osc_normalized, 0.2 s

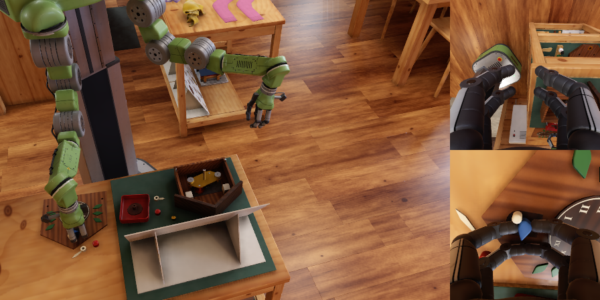R 391 -429 4, 0 0 -100, -91 41 0, 12, tips 18 -14 129, 18 14 129, -18 5 129, -18 -5 128. L 550 309 144, -14 -21 -97, 85 -52 -1, 27, tips 18 21 147, 18 -22 146, -18 -22 146, -18 22 146. Base. Camera 1287 -716 1277, -45 53 -72, 74 68 3

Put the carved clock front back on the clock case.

[-0.003, 0.003, 0.012, 0.034, 0.032, -0.002, 1.00, 0.004, 0.008, 0.001, 0.000, -0.007, -0.003, 0.000, -0.007, 0.004, 0.000, 0.007, 0.004, 0.000, 0.000, 0.000, 0.000, 0.000, 0.000, 0.57, 0.000, 0.000, 0.000, 0.000, 0.000, 0.000, 0.000, 0.000, 0.000, 0.000, 0.000, 0.000, 0.000, 0.000, 0.000]
